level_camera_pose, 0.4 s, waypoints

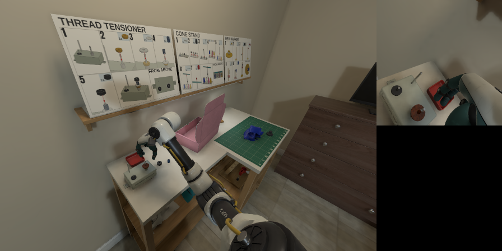R -158 474 490, 0 100 0, -95 0 32, 44, tips 15 17 124, 24 76 126, 7 76 126, -10 40 66, -22 39 59. Base. Head -48 28. Camera 601, 3 52 85, 100 -7 0
R461618372500600500405500532044t500500500i500500500m500500500r500500500l500500500 B500500500 E500500

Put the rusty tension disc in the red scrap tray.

R458626369500600500403500524044 E501500
